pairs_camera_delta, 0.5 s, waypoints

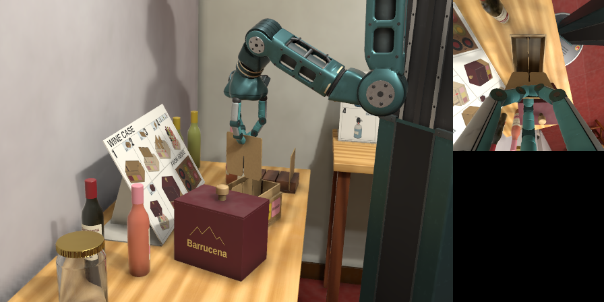R 42 -33 1202, -2 96 28, 47 26 -85, 0, tips 0 -4 150, 4 2 150, -10 6 153. Base. Camera 537, 2 -96 -28

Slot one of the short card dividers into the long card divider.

position x=-2 y=+35 z=+13 rotation rx=+0.2 ry=+0.8 rz=+0.2 grip=+19 thumb thumb_x=+0 thumb_y=+17 thumb_z=-11 index index_x=-22 index_y=-13 index_z=-19 middle middle_x=+27 middle_y=-16 middle_z=-20 | base forward=+0 left=+0 turn_left=+0.0
